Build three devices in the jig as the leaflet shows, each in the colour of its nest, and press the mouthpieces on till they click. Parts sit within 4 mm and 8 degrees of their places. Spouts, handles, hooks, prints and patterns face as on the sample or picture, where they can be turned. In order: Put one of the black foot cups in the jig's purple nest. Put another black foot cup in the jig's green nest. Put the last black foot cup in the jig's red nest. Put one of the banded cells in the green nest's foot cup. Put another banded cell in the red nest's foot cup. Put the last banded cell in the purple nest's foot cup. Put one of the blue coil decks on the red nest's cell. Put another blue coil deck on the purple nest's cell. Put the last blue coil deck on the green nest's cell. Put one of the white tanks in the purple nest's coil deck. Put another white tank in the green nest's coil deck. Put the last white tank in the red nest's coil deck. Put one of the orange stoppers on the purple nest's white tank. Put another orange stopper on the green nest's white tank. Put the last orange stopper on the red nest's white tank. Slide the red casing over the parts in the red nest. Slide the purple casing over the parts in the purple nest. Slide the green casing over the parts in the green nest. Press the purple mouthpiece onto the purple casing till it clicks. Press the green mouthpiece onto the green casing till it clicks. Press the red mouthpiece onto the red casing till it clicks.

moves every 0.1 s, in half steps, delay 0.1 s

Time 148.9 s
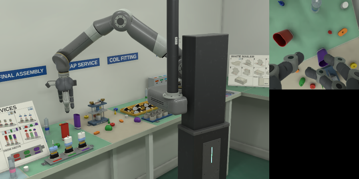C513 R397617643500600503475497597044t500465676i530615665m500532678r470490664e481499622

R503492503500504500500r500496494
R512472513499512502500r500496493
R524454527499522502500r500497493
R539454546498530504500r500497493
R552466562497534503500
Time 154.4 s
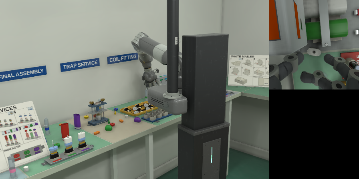C513 R526640802517597520556507418044t500465676i530617663m500532678r470484651e506535697

R505528504i500498501
R502526505500502500500
R502526505i500499501
R503524503
R503518503
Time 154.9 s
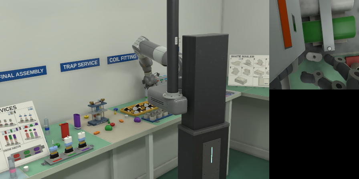C513 R527647803517597519555507417044t500465676i530615664m500532678r470484651e507541699

hold
hold
hold
R500500500
Rt500506500m500497501
R500500500500502500500
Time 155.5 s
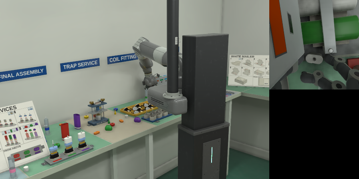C513 R527648803517597519555507417043t500466676i530615665m500532678r470484651e507542700

hold
Rm500497500
Rm500496500
Rt500502500
hold
Rt500503500
Rt500504500
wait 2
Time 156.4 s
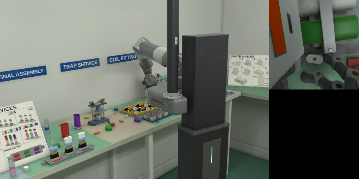C513 R527648803517597519555507416034t500471676i530615665m500529679r470484651e507542700

hold
Rt500503499
Rt500502498
R500502500
hold
hold
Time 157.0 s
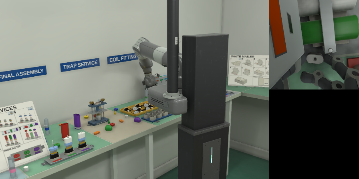C513 R527648803517597519555507416034t500472675i530615665m500529679r470484651e507542700

R500494500
R499484497
R497474497502498501500
R496466494500496500500
R496458494500496500500
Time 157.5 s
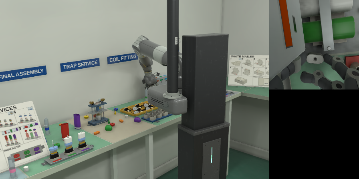C513 R527643802517597520556507417034t500472675i530615665m500530680r470484651e506538698

R498450495
R498442495
R498436495
R499434497
R501434498
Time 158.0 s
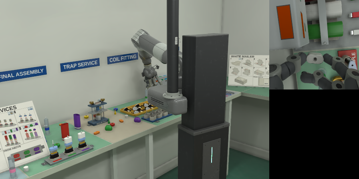C513 R526627801517596520557508418034t500472675i530615665m500530680r470484651e506527694

R502440496
R499450497
R498472499
hold
hold
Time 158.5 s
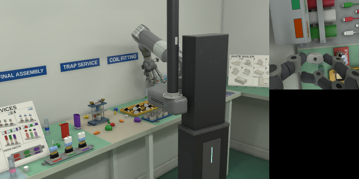C513 R526617801517597520556507418034t500472675i530615665m500530680r470484651e506522692

hold
R488492476500494500500
R476484449500488500500
R461482426500484500500
R456488413498482499500
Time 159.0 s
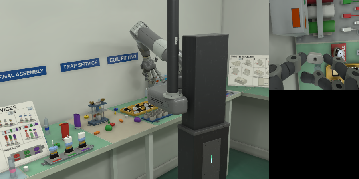C513 R521614791515597522563508422034t500472675i530615665m500530680r470484651e502514684

R452494405498482499500
R450496402498482499500
R450498402499480497500
R451498404499480497500
R451500404496480498500
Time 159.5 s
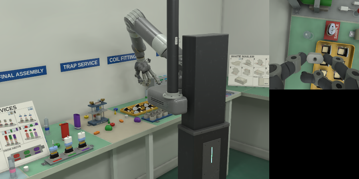C513 R508613765511596524576507436034t500472675i530615665m500530680r470484651e496498662

R451500402496480498500
R451500402498480499500
R451500402498482499500
R451500404498482499500
R451500404498480499500
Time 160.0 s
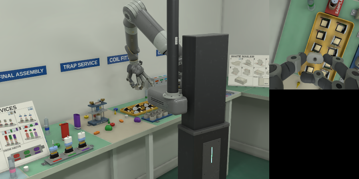C513 R496613740508597525586506449034t500472675i530615665m500530680r470484651e497489646

R451500404498480499500
R451500404498480499500
R451500404498480499500
R451500402498480499500
R451500402498482499500
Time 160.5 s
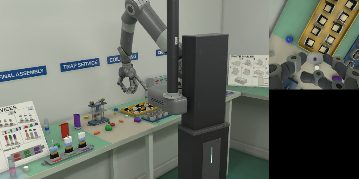C513 R482613714503597526594505467034t500472675i530615665m500530680r470484651e500481627

R451500404498482499500
R451502404499480497500
R451502404500480500500
R451500402500480500500
R451500404498480499500
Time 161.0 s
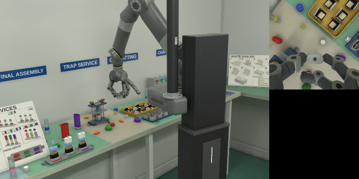C513 R468613687499597526599505485034t500472675i530615665m500530680r470484651e505478610

R451500404498480499500
R451500404498480499500
R451500402498480499500
R453500403500480500500
R451500404500480500500
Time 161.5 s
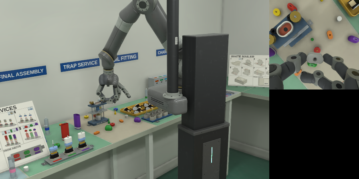C513 R453613657495597525600504506034t500472675i530615665m500530680r470484651e510478593

R451500404498480499500
R451502404498480499500e508502480
R451500404500480500500e507500488
R451500404500480500500e505502489
R451500402498480499500e499506487
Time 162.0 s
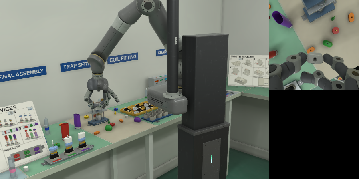C513 R439614631491597524597503525034t500472675i530615665m500530680r470484651e512480585

R451500404498480499500e496510483
R451500404500480500500e492510488
R451500404500480500500
R451500404498480499500
R451500404498480499500e486520481
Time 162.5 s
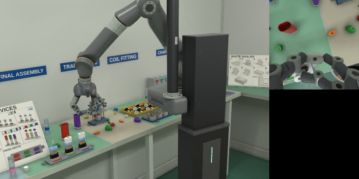C513 R425614604488597522590501543034t500472675i530615665m500530680r470484651e510484580

R451500404499480502500e483518489
R452502407499480502500
R451502404498480499500
R451504402498480499500
R451506404499480502500
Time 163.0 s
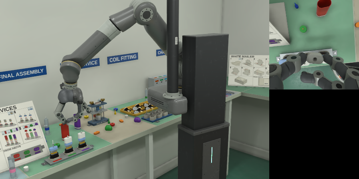C513 R413614580485597520582501557034t500472675i530615665m500530680r470484651e505490575

R452510407499480502500
R456514411500480500500
R464524434500484500500
R477528456497490501500
R489518480497494501500
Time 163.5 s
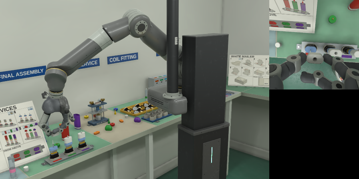C513 R401619557483597518571500570034t500472675i530615665m500530680r470484651e498502567

R498506495499498502500
hold
hold
hold
hold
hold
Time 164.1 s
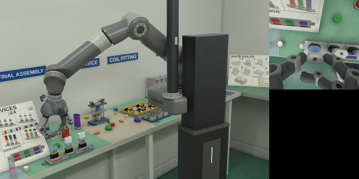C513 R401620556482597517570501571034t500472675i530615665m500530680r470484651e497505566

R499496502
hold
hold
hold
R495502507
R489506511
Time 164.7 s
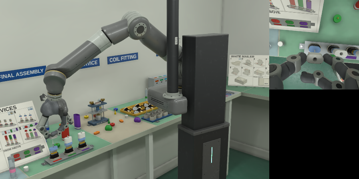C513 R400620556482597517570501571034t500472675i530615665m500530680r470484651e496505566

R492510510
R498510504
R503510499
R501510498
R500512500
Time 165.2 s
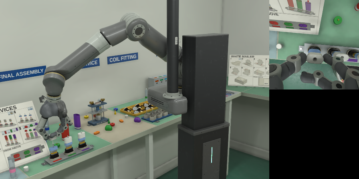C513 R399623558482597517570501571034t500472675i530615665m500530680r470484651e495506566

R500512500
R502516501
R500520500t500499501
R500520500t500499502
R500514500
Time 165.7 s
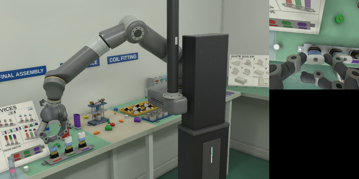C513 R399627557482597517570501571034t500471675i530615665m500529679r470484651e494508566

R501506503
hold
R500500500t500500499
hold
Rt500500499
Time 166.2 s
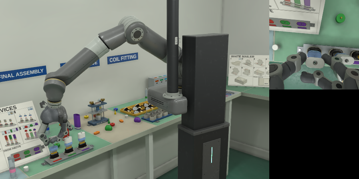C513 R399629558482597517570501571032t500471676i530615665m500527679r470484651e493509565

hold
Rr500504504
hold
Rr500504504
Rr500504504
Rr500504503
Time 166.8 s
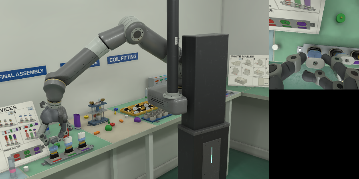C513 R399629558482597517570501571032t500471676i530615665m500527679r470487655e493509565

Rr500503503
Rr500502503
hold
Rr500502502
Rr500502502
hold
Rr500501502
hold
Rr500501502e495494511
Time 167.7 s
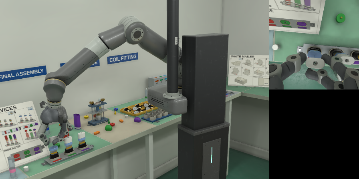C513 R399628558482597517570501571032t500471676i530615665m500527679r470493662e493509565

Re488490523
Rr500501502e485490531
Rr500501502e485490533
Re484490534
Rr500501502e484492534
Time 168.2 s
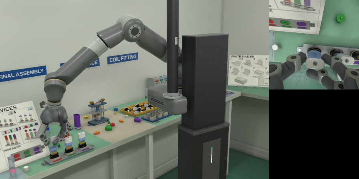C513 R399629558482597517570501571032t500471676i530615665m500527679r470495664e490507571

Rr500501502e484494534
Rr500501502e484496534
Rr500502502e485498531
Rr500502502
R500498500503500503500
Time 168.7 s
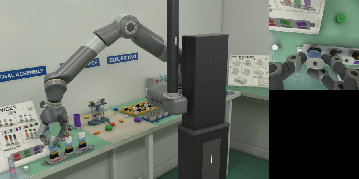C513 R399629558482597517570501571032t500471676i530615665m500527679r470496667e486506580

R500498500507498505500
R500500500508498506500
R498500504510500508500
R499500502511500509500
R500498500515500511500
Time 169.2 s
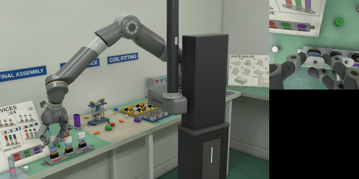C513 R398628558477595522570500572032t500471676i530615665m500527679r470498669e488506577

R500498500515498511500
R500500500515498511500
R499500502513500510500
R499500502511500509500
R499498502510500506500
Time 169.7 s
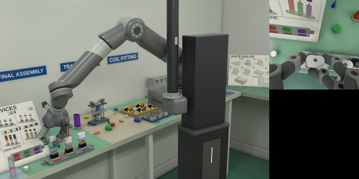C513 R398628559468588534569497572032t500471676i530615665m500527679r470498669e492508568

R500500500507500505500
hold
hold
hold
Rr500495497
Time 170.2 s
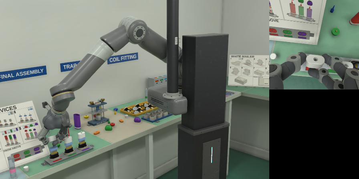C513 R398628559465585538569496572032t500471676i530615665m500527679r470498669e494509564

hold
Rr500495497
Rr500495497
Rr500496497
hold
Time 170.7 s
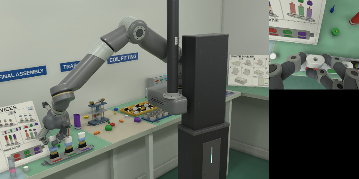C513 R398628559465585538569496572032t500471676i530615665m500527679r470492665e494509564

Rr500498498
Rr500499498
Rr500499498
Rr500499498
Rr500499498
Rr500499498
R499498502499500497500r500499498
R498498504491502490500r500499498
R496496505483502484500r500499498
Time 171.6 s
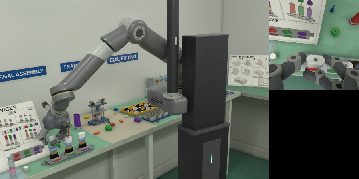C513 R398628559467587537569496572032t500471676i530615665m500527679r470487659e493509567

R495496507478502480500r500499498
R495496507476504479500r500499498
R494494504476504479500r500499498
R496494505476502479500r500499498
R495496507476502479500r500499498
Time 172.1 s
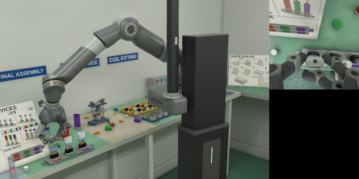C513 R397627559482596522571497571032t500471676i530615665m500527679r470486656e485508579

R495498507476504479500r500499498
R495498507476504479500r500499498
R495500507476502479500r500499498
R495498507476502479500r500499498
R495500507478502480500r500499498
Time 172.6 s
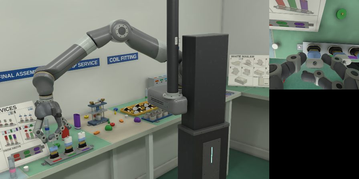C513 R396627561503600498572499569032t500471676i530615665m500527679r470485653e475514595

R498500504486502488500
hold
hold
hold
hold
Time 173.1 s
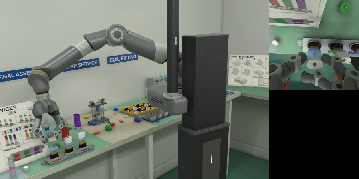C513 R396627561511599490573499568032t500471676i530615665m500527679r470484652e473516598

Rt500494500m500503499
hold
hold
Rm500503500
Rm500504500
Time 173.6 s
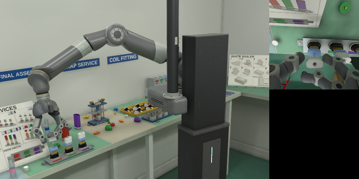C513 R396627561511599490573499568040t500466676i530615665m500529678r470484652e473516598

Rm500504500
Rm500504500
Rm500504500
hold
hold
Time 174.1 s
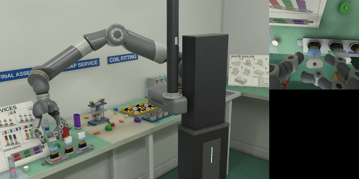C513 R396627561511599490573499568046t500465676i530615665m500534678r470484652e473516598

R503496497m500501500
R507494494
R509492493
R507492494
R503496497497500501500
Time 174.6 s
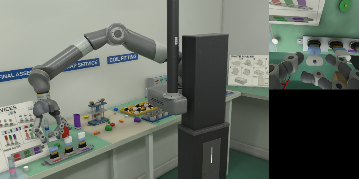C513 R397625560511599490573499568047t500465676i530615665m500536678r470484652e474515598

hold
R501500503500500500500
hold
Rt500506500m500496500
Rm500496501
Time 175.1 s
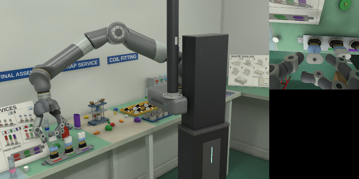C513 R397625559510599489573500568047t500465676i530615665m500536678r470484652e474514598

hold
Rm500496501
Rm500495500
Rm500494500
Rm500494499
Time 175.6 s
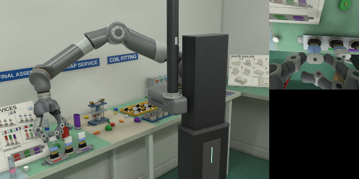C513 R397625560510599489573500568036t500471676i530615665m500531679r470484652e474514598

Rt500501500m500494499
Rt500502500m500494499
hold
Rt500504499
Rt500505499
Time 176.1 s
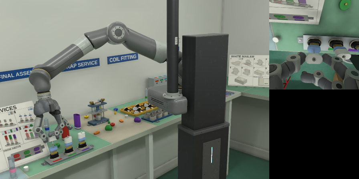C513 R397625560510599489573500568034t500470676i530615665m500527679r470484652e474514598

Rt500506498
R503500499502500501500
R503498497510500508500
R504498495518500514500
R507496494521500517500
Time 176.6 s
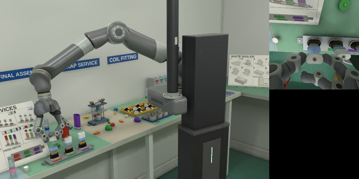C513 R397625560508599492573500568033t500472676i530615665m500528680r470484652e475513597

R507498494523500518500
R506498496523502518500
R505500493523500518500
R505498493522500520500
R507500494522500520500
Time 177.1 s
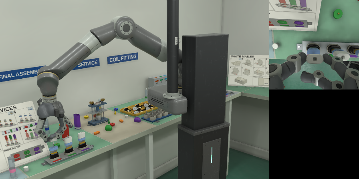C513 R399625558490598514573498568033t500472676i530615665m500528680r470484652e485507582

R507500494523500518500
R506500496522500515500e525504454
R503500497513500510500
R502500501505500504500
hold
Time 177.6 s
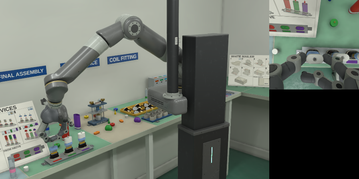C513 R400625557477593529574497567033t500472676i530615665m500528680r470484652e490506573

hold
R501500498
hold
R501500498
hold
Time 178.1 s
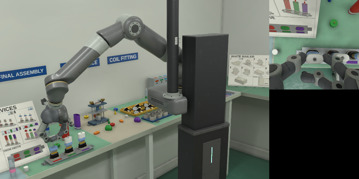C513 R400625557477593530574497567033t500472676i530615665m500528680r470484652e490507572

hold
hold
Rt500493500m500505500
hold
hold
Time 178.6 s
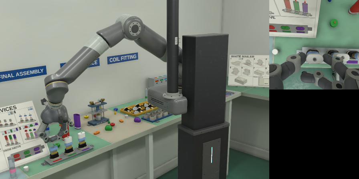C513 R400625557477593530574497567039t500468676i530615665m500531680r470484652e490507572

Rt500495500m500504500
R500500500t500498500m500502499
Rt500499500
Rt500501500
hold
